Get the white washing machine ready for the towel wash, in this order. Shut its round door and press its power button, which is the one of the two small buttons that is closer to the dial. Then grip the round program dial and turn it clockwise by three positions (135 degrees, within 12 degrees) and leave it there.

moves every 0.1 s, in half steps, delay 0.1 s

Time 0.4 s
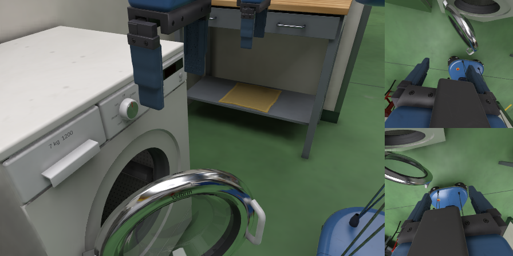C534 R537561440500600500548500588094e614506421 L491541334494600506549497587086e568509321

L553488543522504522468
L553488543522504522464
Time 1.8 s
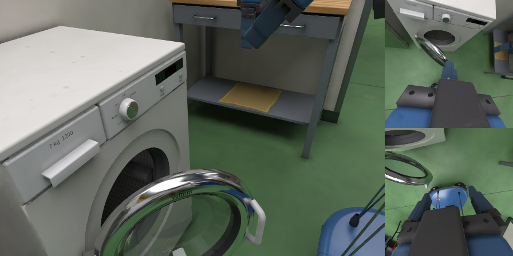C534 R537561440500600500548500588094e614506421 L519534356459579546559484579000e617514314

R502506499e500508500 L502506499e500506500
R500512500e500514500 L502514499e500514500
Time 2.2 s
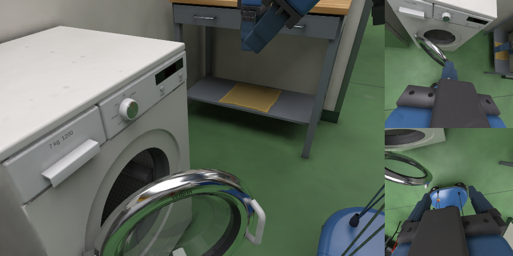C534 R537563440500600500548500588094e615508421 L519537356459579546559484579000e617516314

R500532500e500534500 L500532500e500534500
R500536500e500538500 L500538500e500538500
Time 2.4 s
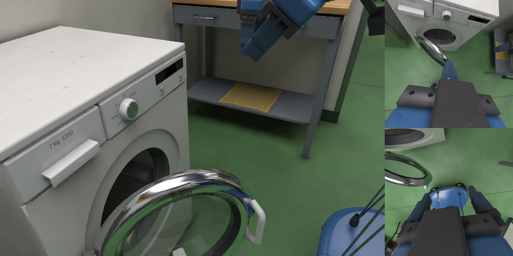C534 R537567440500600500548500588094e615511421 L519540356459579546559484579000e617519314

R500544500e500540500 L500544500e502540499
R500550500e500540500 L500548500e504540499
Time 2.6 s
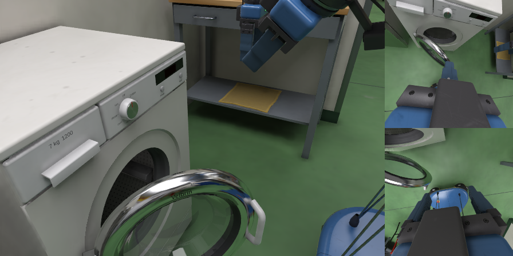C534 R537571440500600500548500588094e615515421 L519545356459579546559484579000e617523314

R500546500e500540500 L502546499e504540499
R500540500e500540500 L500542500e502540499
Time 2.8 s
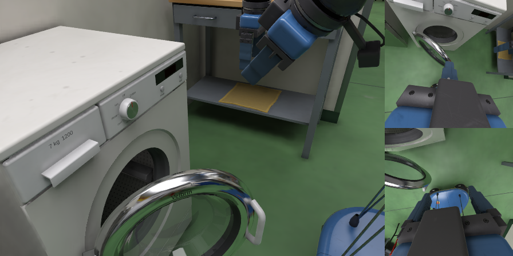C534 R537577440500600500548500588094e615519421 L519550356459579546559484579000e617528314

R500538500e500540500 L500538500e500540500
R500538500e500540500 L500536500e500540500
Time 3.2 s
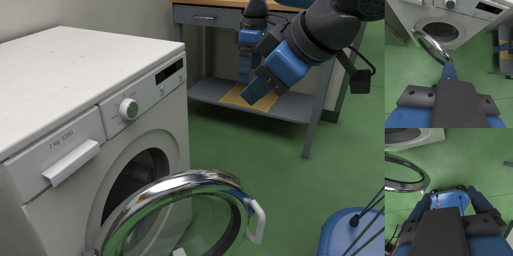C534 R537586440500600500548500588094e614528421 L519559356459579546559484579000e617536314

R500538500e500540500 L500538500e500540500
R500538500e500540500 L500538500e500540500
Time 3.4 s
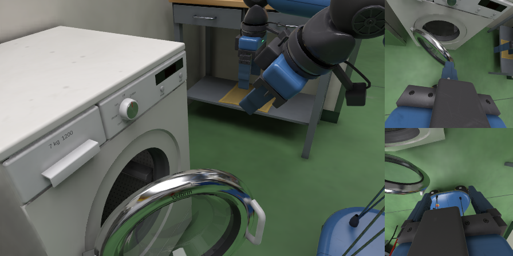C534 R537590440500600500548500588094e615533421 L519564356459579546559484579000e617541314

R500538500e500540500 L500538500e500540500
R500540500e500540500 L500540500e502540499
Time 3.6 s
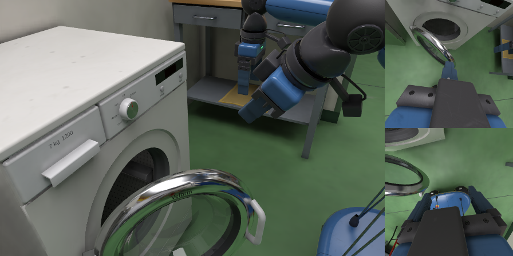C534 R537595440500600500548500588094e615537421 L519568356459579546559484579000e617545314

R500540500e500540500 L500540500e500540500
R500538500e500540500 L502538499e500540500
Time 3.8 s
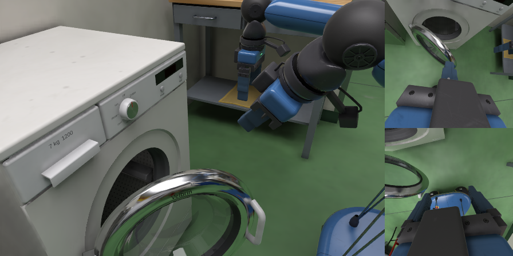C534 R537599440500600500548500588094e615542421 L519573356459579546559484579000e617550313

R500540500e500540500 L502540499e502540499
R500540500e500540500 L500540500e500540500
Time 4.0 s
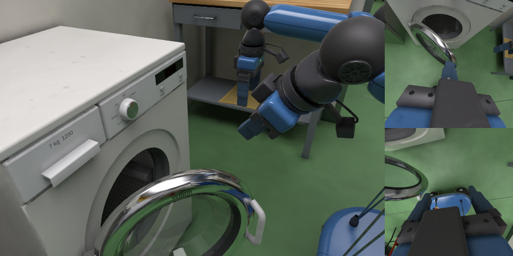C534 R537604440500600500548500588094e615546421 L519577356459579546559484579000e617554314

R500538500e500540500 L500538500e500540500
R500536500e500540500 L500538500e500540500
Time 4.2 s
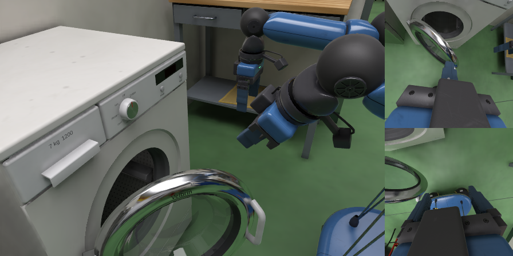C534 R537608440500600500548500588094e615551421 L519582356459579546559484579000e617559313

R500536500e500540500 L500538500e500540500
R500540500e500540500 L500540500e500540500
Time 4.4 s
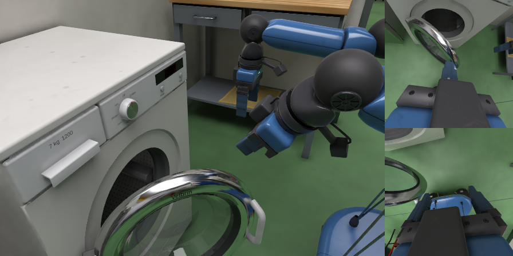C534 R537613440500600500548500588094e615555421 L519586356459579546559484579000e617563313

R500542500e500540500 L500540500e500540500
R500538500e500540500 L500538500e500540500
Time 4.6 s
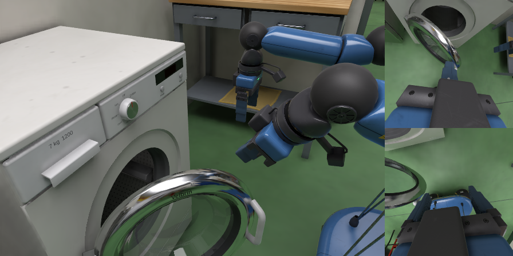C534 R537617440500600500548500588094e615560421 L519591356459579546559484579000e617568314

R500538500e500540500 L500540500e500540500
R500538500e500540500 L500538500e500540500
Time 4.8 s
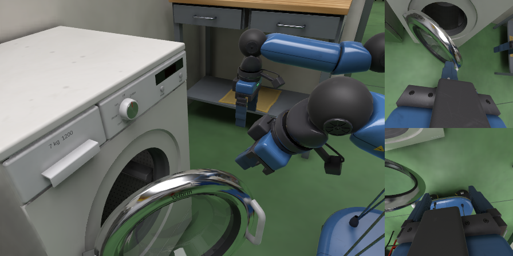C534 R537622440500600500548500588094e615564421 L519595356459579546559484579000e617572314

R502540499e502540499 L500538500e500540500
R502542499e502540499 L500540500e502540499
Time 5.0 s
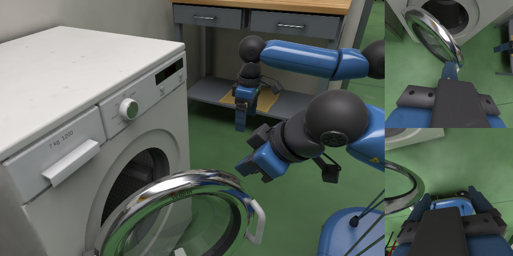C534 R537626440500600500548500588094e614569421 L519600356459579546559484579000e617577313

R500538500e500540500 L500538500e500540500
R500538500e500540500 L502540499e500540500
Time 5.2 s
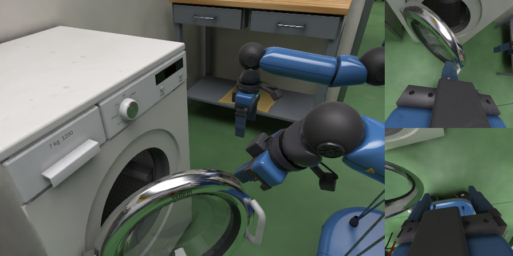C534 R537630440500600500548500588094e615573421 L519603356459579546559484579000e617581313

R500538500e500540500 L500540500e500540500
R500542500e500540500 L500540500e500540500
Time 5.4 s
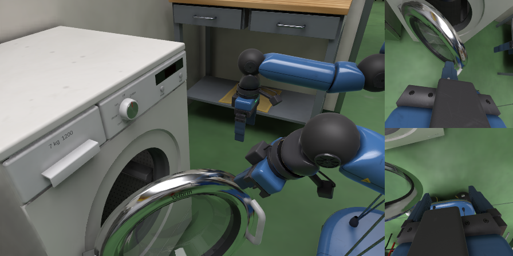C534 R537635440500600500548500588094e615578421 L519609356459579546559484579000e617586314

R500540500e500540500 L500538500e500540500
R500538500e500540500 L500538500e500540500
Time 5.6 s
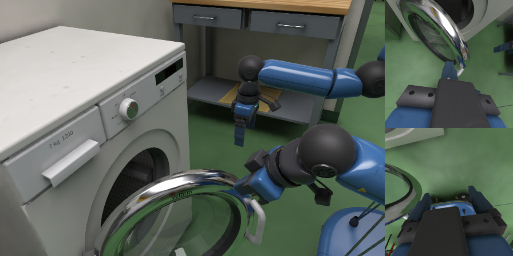C534 R537640440500600500548500588094e615582421 L519613356459579546559484579000e617590313

R500538500e500540500 L500538500e500540500
R500538500e500540500 L500540500e500540500
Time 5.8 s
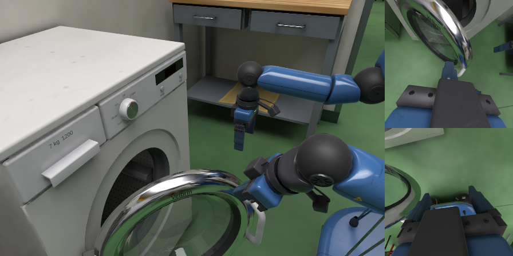C534 R537644440500600500548500588094e615587421 L519618356459579546559484579000e617595314

R500540500e500540500 L500540500e500540500
R500536500e500540500 L500536500e500540500
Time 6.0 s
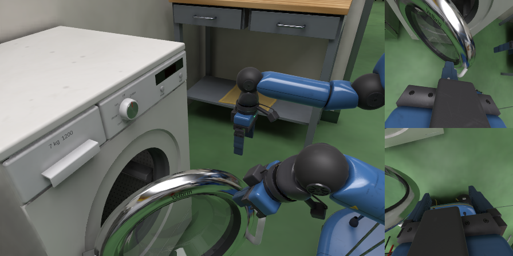C534 R537648440500600500548500588094e615591421 L519622356459579546559484579000e617599314

R500530500e500540500 L500530500e498540501
R500524500e500536500 L500524500e496536501
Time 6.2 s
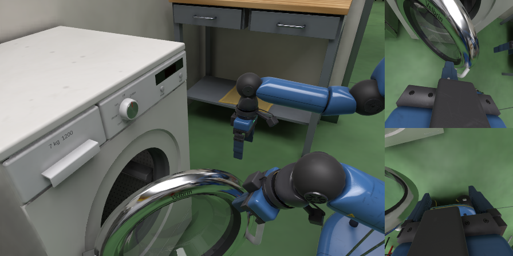C534 R537652440500600500548500588094e615595421 L519626356459579546559484579000e617604314

R500518500e500524500 L502518499e498524501
R500510500e500512500 L502510499e500512500
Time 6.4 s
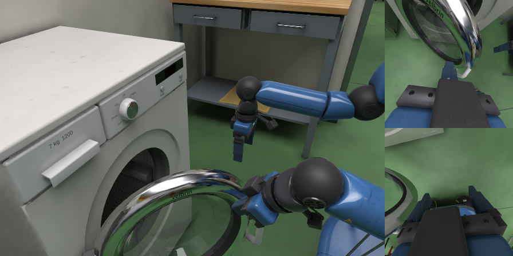C534 R537655440500600500548500588094e615600421 L519629356459579546559484579000e617608314

L500504500
hold
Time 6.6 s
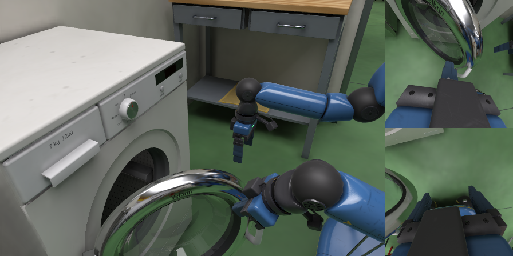C534 R537656440500600500548500588094e615601421 L519629356459579546559484579000e617609314

R500502500
hold
hold
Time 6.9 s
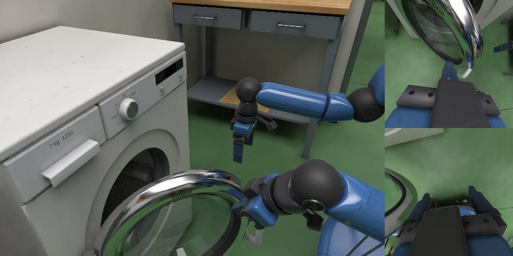C534 R537656440500600500548500588094e615601421 L519629356459579546559484579000e616609314

L498502518500498500500
L494502538500494500500
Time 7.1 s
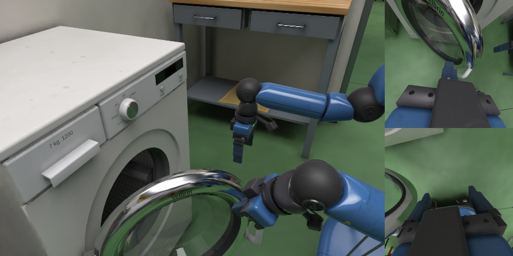C534 R537656440500600500548500588094e614601421 L519629356459579546559484579000e616609314

L492502551500492500500
L490502558501492502500
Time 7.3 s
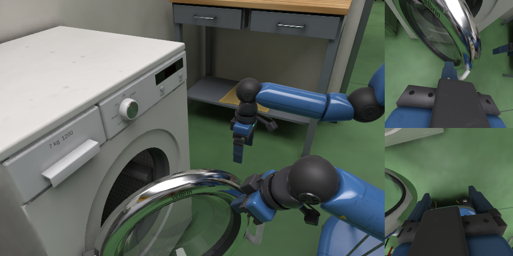C534 R537656440500600500548500588094e614601421 L518630361458579545557484581000e615610313

L487502560503494503500
L485500560506494504500
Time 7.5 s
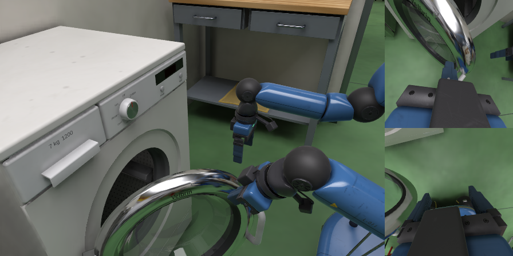C534 R537656440500600500548500588094e614601421 L517630365457579544555484582000e612610312

L478500567510492509500
L473500575513490513500
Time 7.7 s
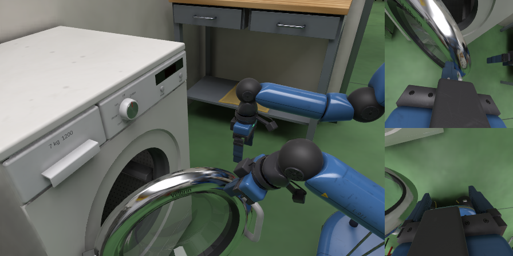C534 R537656440500600500548500588094e614601421 L515630374454577544553484583000e609610313

L469500576513490514500
L465498576514490516500
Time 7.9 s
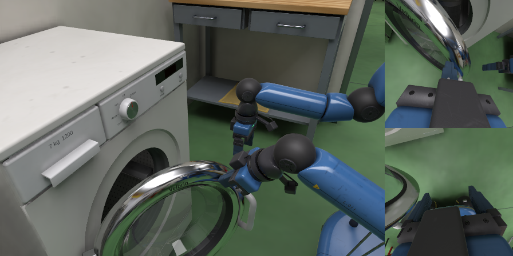C534 R537656440500600500548500588094e615601421 L512630382449573546550482585000e607610314

L460500573514488516500
L456500570512488517500
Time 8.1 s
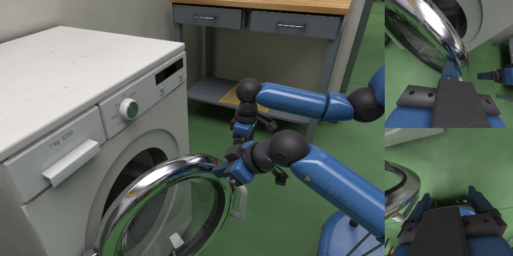C534 R537656440500600500548500588094e614601421 L508630391443567547548481586000e603611316

L453500567512490517500
L448500564512490515500
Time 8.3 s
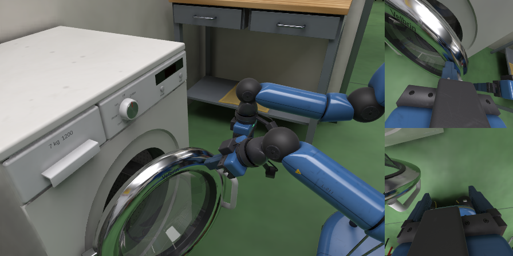C534 R537656440500600500548500588094e615601421 L503630399436561547545480587000e599611319

L445498561512490515500
L445498557510490518500
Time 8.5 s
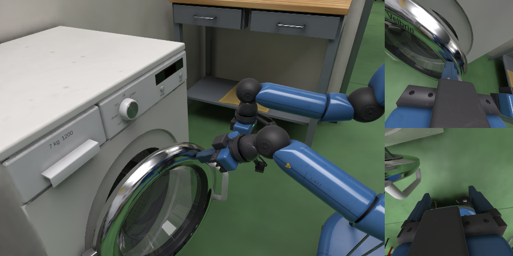C534 R537656440500600500548500588094e615601421 L498630406431555547543478588000e595610323

L453500548509492514500
L459500535508492510500
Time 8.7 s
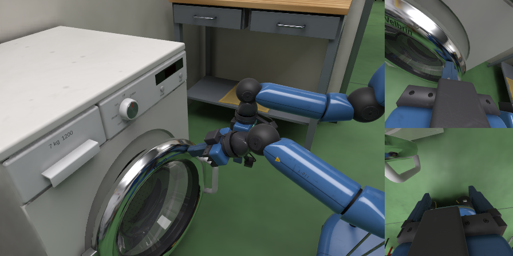C534 R537656440500600500548500588094e615601421 L492630413426548547541478588000e591609328

L465500527505494509500
L471500520503496508500
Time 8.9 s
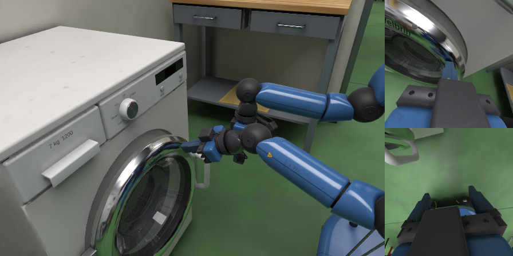C534 R537656440500600500548500588094e615601421 L487630417423544546539476589000e587608332

L478498516504496507500
L479498513504498505500
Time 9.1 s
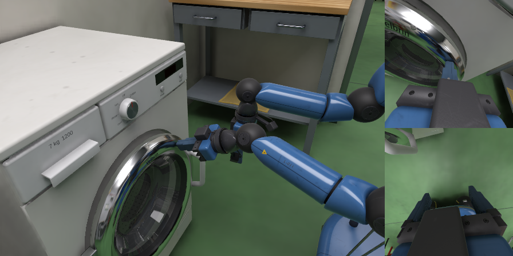C534 R537656440500600500548500588094e615601421 L484630419421541545539477589000e585607335

L477498514501498504500
L475498515
